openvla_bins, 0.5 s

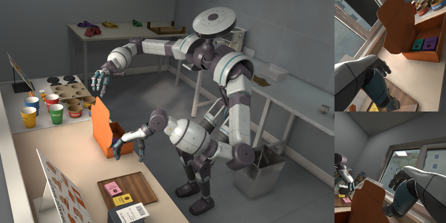R -381 -116 1695, -10 91 -40, -15 -42 -90, 60, tips 21 18 153, 30 98 154, 6 99 155. L -184 221 1466, -14 94 31, 99 15 -1, 89, tips 21 -3 153, 30 -112 155, 6 -112 155. Base. Camera 1784, 11 -87 -48

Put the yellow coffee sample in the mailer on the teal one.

128 128 128 128 128 128 129 128 128 128 128 128 128 128 128 128 123 177 65 141 68 93 190 128 128 128 128 128 128 128 128 128 128 128 128
